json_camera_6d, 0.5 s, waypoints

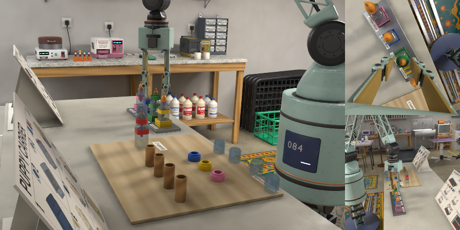R -65 -92 1431, -2 97 26, 98 8 -20, 51. Base. Camera 418, 3 -96 -26
{"arm": {"position": [-0.065, -0.092, 1.431], "rotation": [0.216, -0.249, 0.944, 0.976, 0.076, -0.204], "gripper": 0.051}, "base": [0.000, 0.000, 0.000]}

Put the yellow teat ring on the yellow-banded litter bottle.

{"arm": {"position": [-0.054, -0.132, 1.383], "rotation": [0.040, -0.262, 0.964, 0.999, 0.028, -0.034], "gripper": 0.054}, "base": [0.000, 0.000, 0.000]}
